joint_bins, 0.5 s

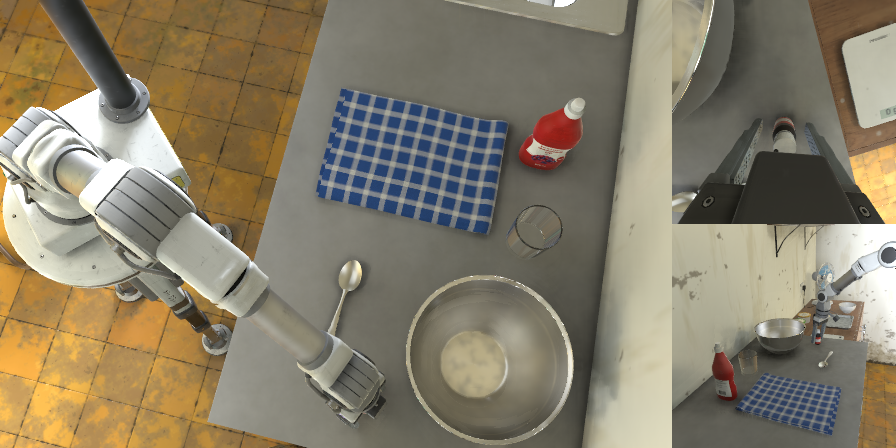R joints -22 48 1 82 -1 41 2, 589 234 31, 16 7 -99, 36 -93 0, 62. Torso joints 339. Camera 596 167 1174, -25 16 -96, 52 85 0

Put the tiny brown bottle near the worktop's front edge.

128 128 128 128 128 128 128 52 128
